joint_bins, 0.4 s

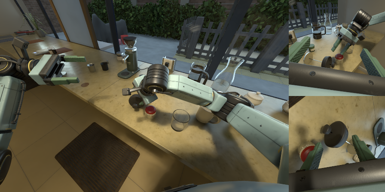R joints 58 30 -60 121 -139 92 -43, 469 -66 149, 55 22 -80, 72 35 60, 64. L joints 47 28 -13 84 -62 86 -65, 494 146 310, -6 -100 -7, -98 7 -19, 110. Torso joints 369. Camera 103 -18 488, 72 -16 -67, -21 -98 0

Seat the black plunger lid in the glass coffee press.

140 123 102 130 120 138 96 149 128 128 128 128 128 128 128 255 128
